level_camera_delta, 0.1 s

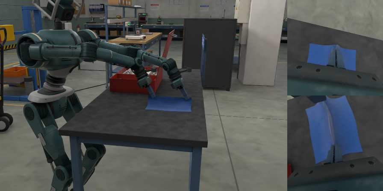R 59 449 1532, 49 86 -11, -19 -1 -98, 2. L 246 449 1504, 49 87 -10, -19 -1 -98, 2. Base. Camera 503, 0 28 96, 100 -1 0

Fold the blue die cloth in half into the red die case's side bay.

R499470500500500500498 L499471501500500500498 B500500500
